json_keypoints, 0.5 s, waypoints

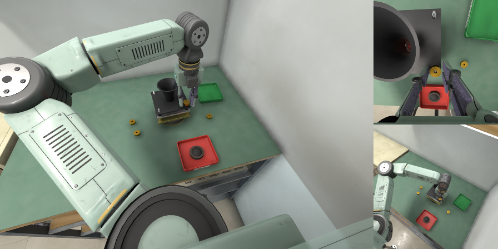R 643 -133 120, 4 4 -100, 2 -100 -4, 31. Base. Head -15 52. Camera 228 -20 520, 60 -16 -79, -26 -96 0
{"arm": {"points": [638.4, -137.6, 239.7, 642.5, -107.5, 120.8, 643.3, -158.6, 119.0]}, "base": [0.0, 0.0, 0.000], "head": [-0.266, 0.905]}

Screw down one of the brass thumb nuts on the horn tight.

{"arm": {"points": [642.7, -134.1, 239.2, 620.8, -121.3, 119.1, 666.7, -143.8, 119.3]}, "base": [-0.1, 0.0, 0.000]}
